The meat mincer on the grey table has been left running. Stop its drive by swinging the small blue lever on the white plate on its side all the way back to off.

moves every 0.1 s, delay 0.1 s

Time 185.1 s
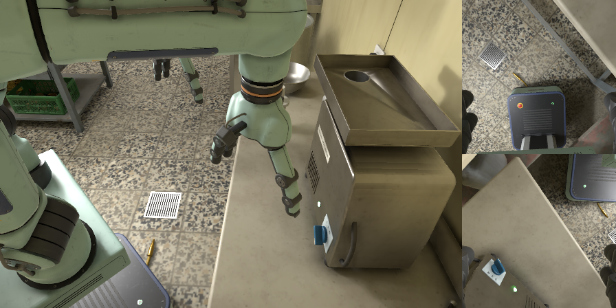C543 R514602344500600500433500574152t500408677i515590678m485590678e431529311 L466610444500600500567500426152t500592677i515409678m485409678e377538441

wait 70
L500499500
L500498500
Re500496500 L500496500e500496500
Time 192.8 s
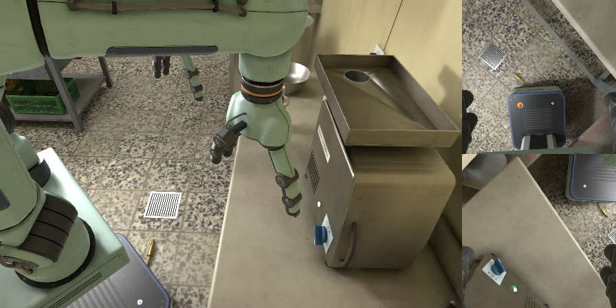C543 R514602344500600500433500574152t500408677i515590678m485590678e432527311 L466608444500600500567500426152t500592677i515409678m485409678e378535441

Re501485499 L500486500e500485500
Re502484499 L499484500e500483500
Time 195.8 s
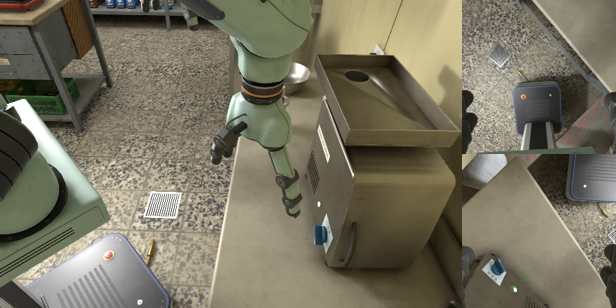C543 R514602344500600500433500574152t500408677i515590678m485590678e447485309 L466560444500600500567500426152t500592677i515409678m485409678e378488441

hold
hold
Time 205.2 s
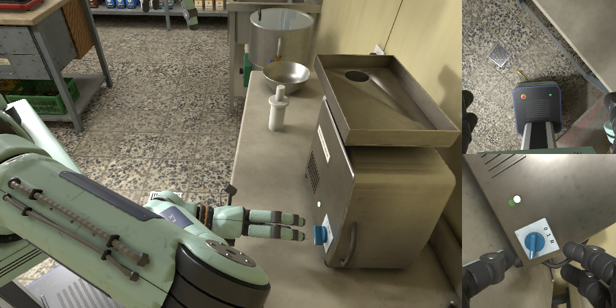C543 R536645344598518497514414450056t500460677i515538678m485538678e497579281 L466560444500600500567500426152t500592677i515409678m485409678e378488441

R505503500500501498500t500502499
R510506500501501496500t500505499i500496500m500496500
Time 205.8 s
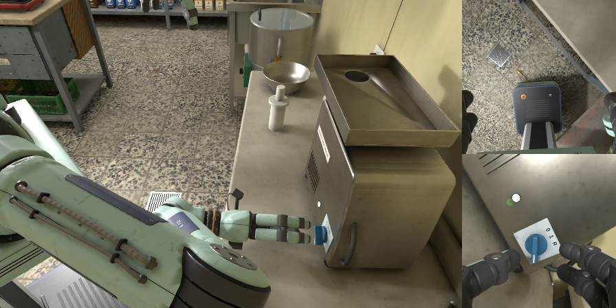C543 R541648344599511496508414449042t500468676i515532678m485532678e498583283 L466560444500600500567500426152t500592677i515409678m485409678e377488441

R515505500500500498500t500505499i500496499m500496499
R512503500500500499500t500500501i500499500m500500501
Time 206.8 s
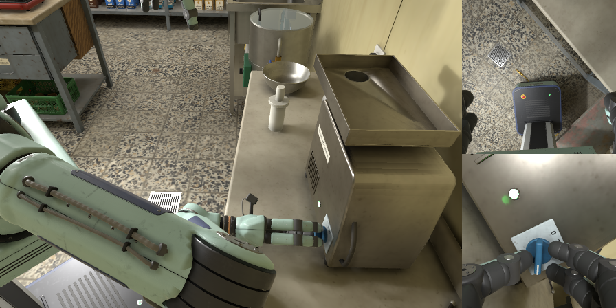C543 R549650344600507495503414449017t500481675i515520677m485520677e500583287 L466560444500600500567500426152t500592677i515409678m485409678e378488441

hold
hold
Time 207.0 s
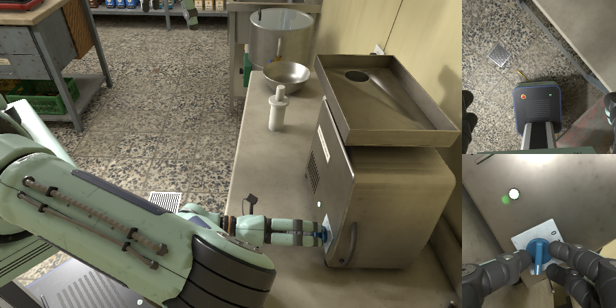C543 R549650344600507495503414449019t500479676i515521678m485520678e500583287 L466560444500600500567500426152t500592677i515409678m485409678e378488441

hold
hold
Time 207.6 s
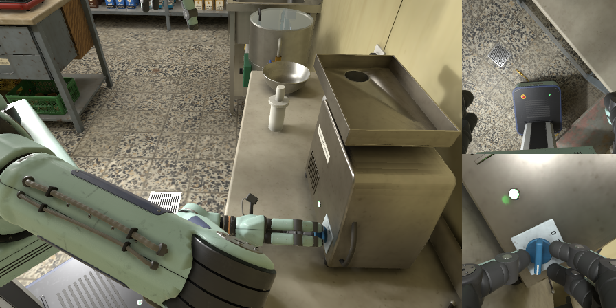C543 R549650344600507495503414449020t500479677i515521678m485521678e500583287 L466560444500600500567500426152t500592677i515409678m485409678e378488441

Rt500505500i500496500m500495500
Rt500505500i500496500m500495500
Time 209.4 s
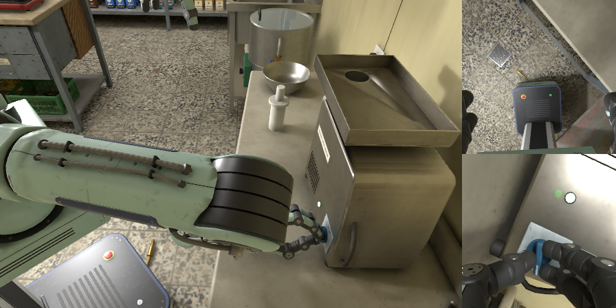C543 R550650344599510496510411544003t500486676i515512678m485510677e507568307 L466560444500600500567500426152t500592677i515409678m485409678e378488441

R500497501448494505500
R500497502449494505500
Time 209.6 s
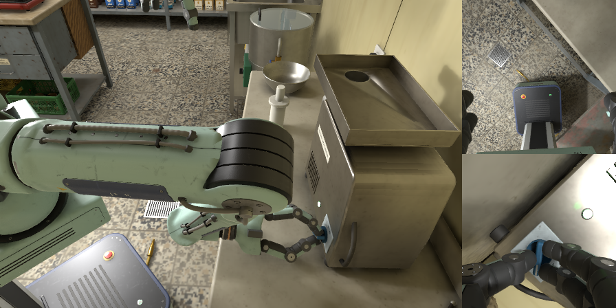C543 R550650344599511496511433574003t500486676i515512678m485510677e508563316 L466560444500600500567500426152t500592677i515409678m485409678e377488441

R501497502450493505500
R501497502457494504500m500487495
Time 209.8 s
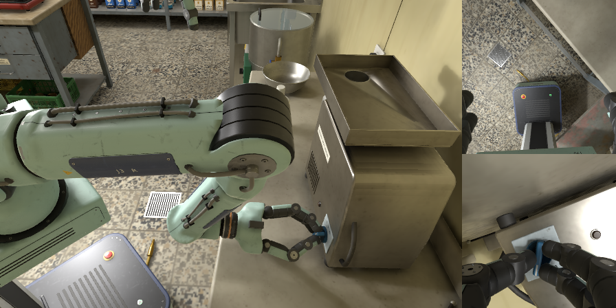C543 R549650344599514496509465593003t500486676i515512678m485510676e509558327 L466560444500600500567500426152t500592677i515409678m485409678e377488441

R501497501468495503500
R501498501481497502500
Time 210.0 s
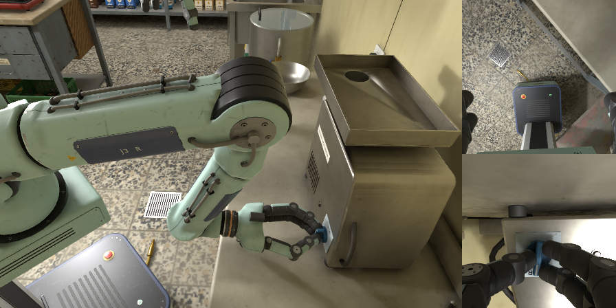C543 R550650345599515496505491599003t500486676i515512678m485510676e508555336 L466560444500600500567500426152t500592677i515409678m485409678e378488441

R501498500492499502500
R501498501i500481491
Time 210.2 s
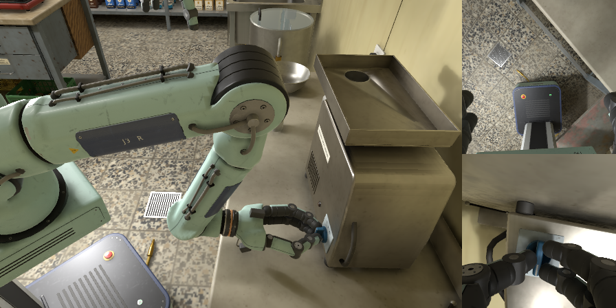C543 R549650345599516496502513599003t500486676i515514678m485510676e508553340 L466560444500600500567500426152t500592677i515409678m485409678e378488441

hold
hold
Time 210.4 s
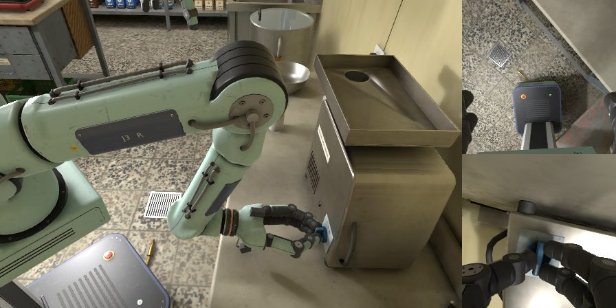C543 R550650344598517496502515599003t500486676i515514678m485510676e507553340 L466560444500600500567500426152t500592677i515409678m485409678e378488441

hold
hold
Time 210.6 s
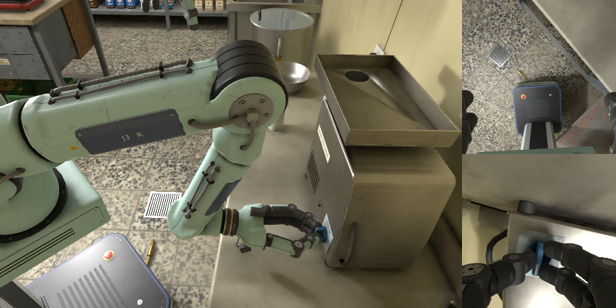C543 R550650345598517496502515599003t500486676i515514678m485510676e507553340 L466560444500600500567500426152t500592677i515409678m485409678e378488441

hold
hold
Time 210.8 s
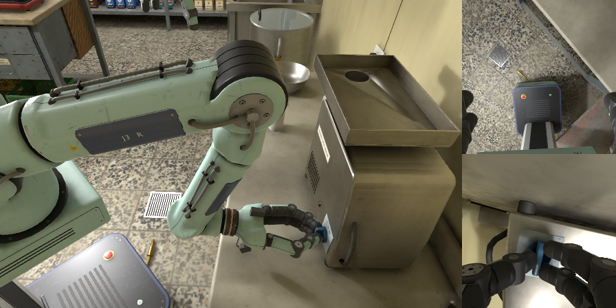C543 R550649345598517496502515599003t500486676i515514678m485510676e507553340 L466560444500600500567500426152t500592677i515409678m485409678e378488441

R500498501t500512495i500489495m500493498
Rt500501500i500499500m500499500
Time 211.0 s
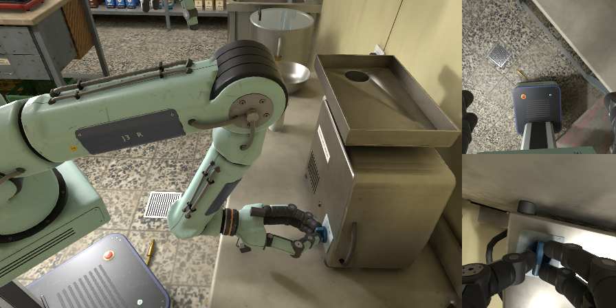C543 R550649345598517496502515599003t500486676i515514678m485510676e507553340 L466560444500600500567500426152t500592677i515409678m485409678e377488441

R499498501t500499500i500501500m500501500
R498498501
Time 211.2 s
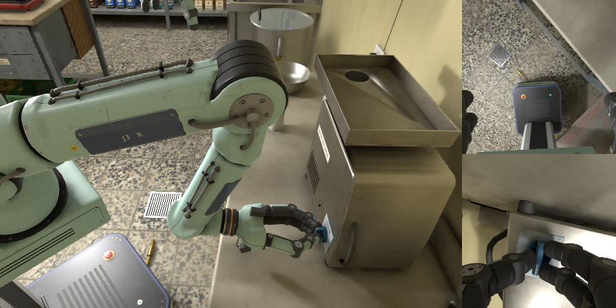C543 R549649345598517496502515599005t500486677i515515679m485510677e507552340 L466560444500600500567500426152t500592677i515409678m485409678e377488441

R495499501t500500499i500501499m500501499
R493499501t500500499e501502494
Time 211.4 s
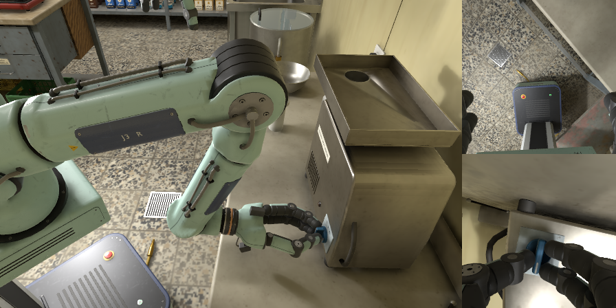C543 R549649345598517496502515599008t500484677i515516679m485511677e507552340 L466560444500600500567500426152t500592677i515409678m485409678e377488441

R489499501t500497499i500504500m500504500e501505494
R486497500t500492499i500507500m500509501
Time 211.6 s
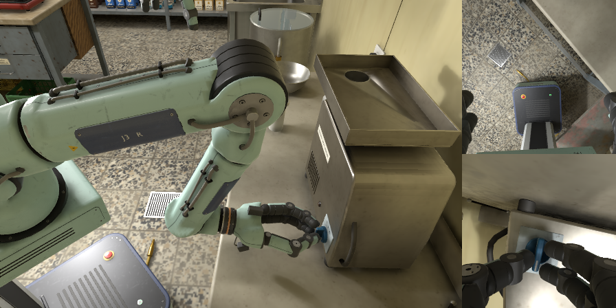C543 R548649345598517496502515599008t500483677i515516678m485511676e507552340 L466560444500600500567500426152t500592677i515409678m485409678e378488441

R481495500t500489500i500510500m500513501
R477493501t500488501i500511500m500514502
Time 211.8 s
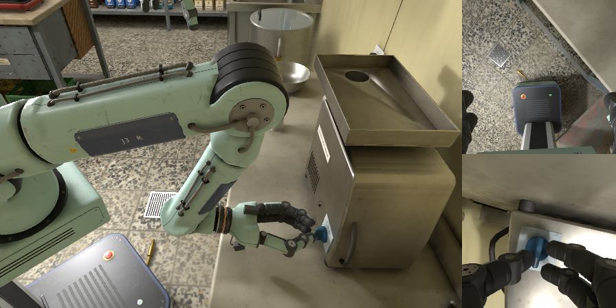C543 R546648345598518496502515599011t500482676i515518678m485513676e508553339 L466560444500600500567500426152t500592677i515409678m485409678e377488441

R475491501t500489501i500511500m500514501
R476490500t500489501i500511500m500513501
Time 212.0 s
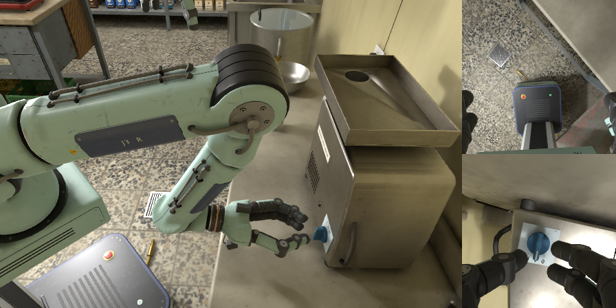C543 R540647345598518496502514599029t500473676i515525678m485523677e508553338 L466560444500600500567500426152t500592677i515409678m485409678e378488441

R481491500t500492500m500509500
R487493500e500502504
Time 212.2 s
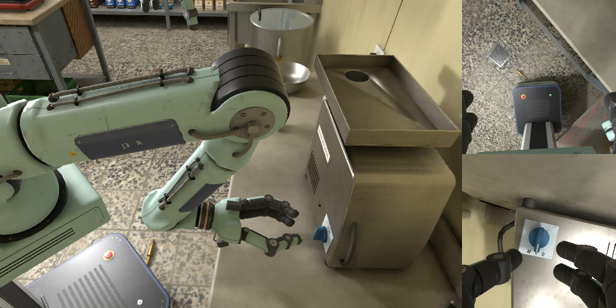C543 R535644345598518496502514599043t500466677i515532678m485531678e508554336 L466560444500600500567500426152t500592677i515409678m485409678e378488441

R494496501
hold
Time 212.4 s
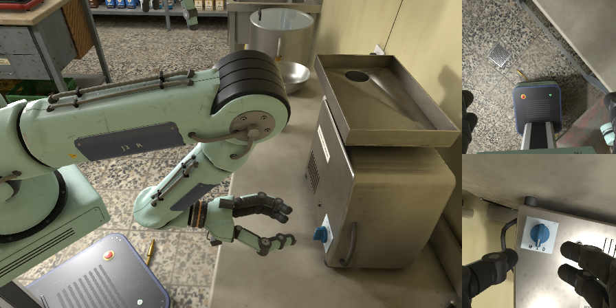C543 R532643345598518496502514599051t500462677i515536678m485536678e508554337 L466560444500600500567500426152t500592677i515409678m485409678e378488441

hold
hold
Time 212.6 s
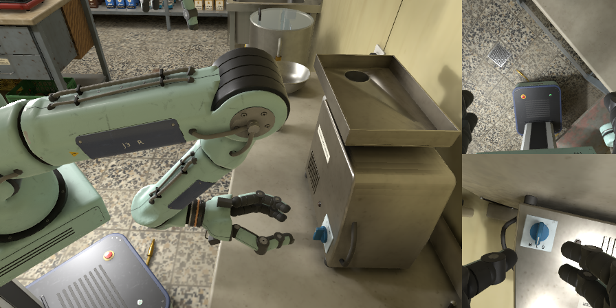C543 R532643346598518496502514599052t500462677i515536678m485536678e508554338 L466560444500600500567500426152t500592677i515409678m485409678e378488441

hold
hold
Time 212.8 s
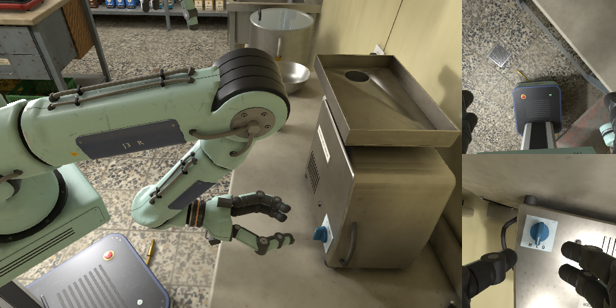C543 R532643346598518496502514599052t500462677i515536678m485536678e508554338 L466560444500600500567500426152t500592677i515409678m485409678e378488441

hold
hold
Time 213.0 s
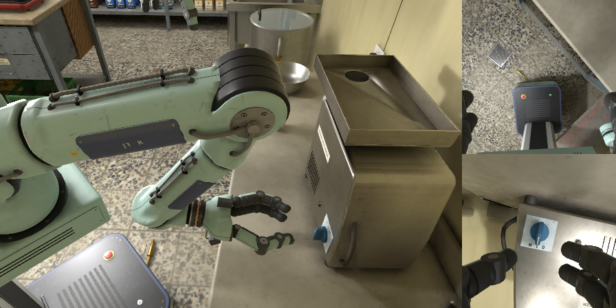C543 R532643346598518496502514599052t500462677i515536678m485536678e508554338 L466560444500600500567500426152t500592677i515409678m485409678e378488441

hold
hold
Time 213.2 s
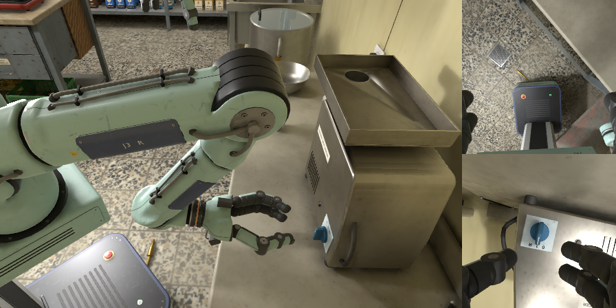C543 R532643346598518496502514599052t500462677i515536678m485536678e508554338 L466560444500600500567500426152t500592677i515409678m485409678e378488441

hold
hold
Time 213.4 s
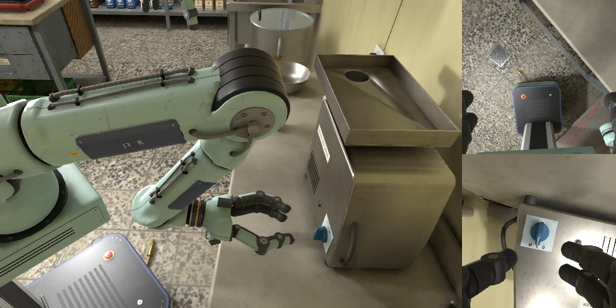C543 R532643346598518496502514599052t500462677i515536678m485536678e508554338 L466560444500600500567500426152t500592677i515409678m485409678e378488441

hold
hold
